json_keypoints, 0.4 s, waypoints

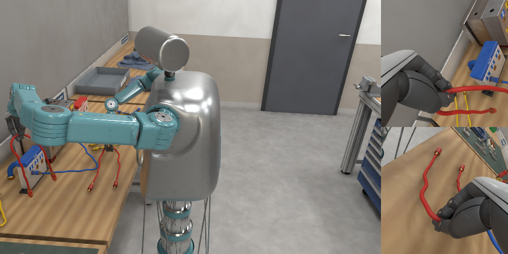R 367 -291 46, -1 0 -100, 4 100 0, 0, tips 13 44 124, 21 48 125, 5 48 124. L 571 106 317, -1 0 -100, -86 50 1, 0, tips 14 -46 122, 22 -50 125, 5 -43 123. Base. Camera -91 1125 919, 4 -89 -45, -100 -6 4
{"right": {"points": [367.7, -290.7, 166.1, 366.5, -300.6, 46.1, 367.3, -280.6, 46.1], "thumb": [13.2, 44.2, 123.7], "index": [21.5, 47.7, 124.7], "middle": [4.9, 48.0, 124.3]}, "left": {"points": [571.9, 106.4, 437.1, 562.0, 111.3, 317.1, 579.3, 101.3, 317.0], "thumb": [14.4, -45.8, 122.2], "index": [21.6, -50.1, 125.5], "middle": [4.6, -43.4, 123.5]}, "base": [0.0, 0.0, 0.000]}

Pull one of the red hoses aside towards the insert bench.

{"right": {"points": [356.9, -307.7, 136.6, 355.5, -317.4, 16.6, 357.1, -297.5, 16.6], "thumb": [18.2, 68.2, 111.7], "index": [19.5, 34.7, 117.7], "middle": [4.9, 46.0, 121.3]}, "left": {"points": [562.3, 112.6, 402.7, 552.7, 116.9, 282.7, 570.8, 108.4, 282.6], "thumb": [20.3, -78.9, 102.4], "index": [17.9, -22.4, 109.9], "middle": [5.3, -33.4, 117.2]}}
